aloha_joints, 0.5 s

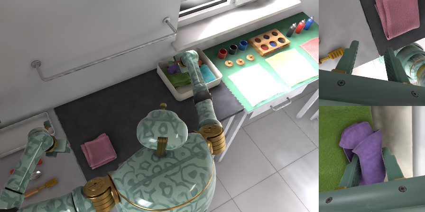R joints 66 29 -11 35 60 -77 -91, 700 -477 43, 50 6 -86, 86 2 50, 36. L joints 68 81 -47 130 130 -103 48, 390 302 207, 14 -27 -95, -54 -83 15, 45. Torso joints 285. Base. Camera -289 285 1451, 46 -32 -83, -49 -87 6
[1.184, 1.406, -0.817, 2.267, 2.276, -1.799, 0.844, 0.41, 1.149, 0.511, -0.188, 0.615, 1.052, -1.345, -1.580, 0.32, 0.285, 0.000, 0.000, 0.000]

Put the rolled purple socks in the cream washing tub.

[1.184, 1.406, -0.817, 2.266, 2.276, -1.800, 0.844, 0.41, 1.139, 0.519, -0.185, 0.655, 1.057, -1.377, -1.553, 0.44, 0.285, 0.000, 0.000, 0.000]
